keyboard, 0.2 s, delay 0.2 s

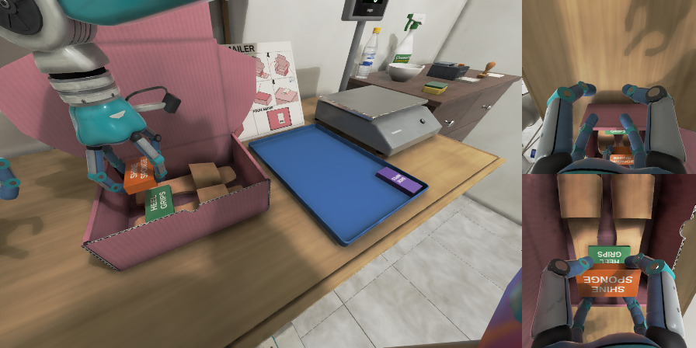R -215 203 236, 1 100 0, -30 0 -95, 60, tips 0 -37 123, 37 0 123, 0 37 123, -37 0 123. L -359 175 129, 0 100 -1, -95 1 32, 52, tips 0 33 123, 33 0 123, 0 -33 123, -33 0 123. Base. Head -29 41. Camera 321, 0 66 75, 100 0 0

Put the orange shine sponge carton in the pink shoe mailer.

R> d1 f22 w1 x14
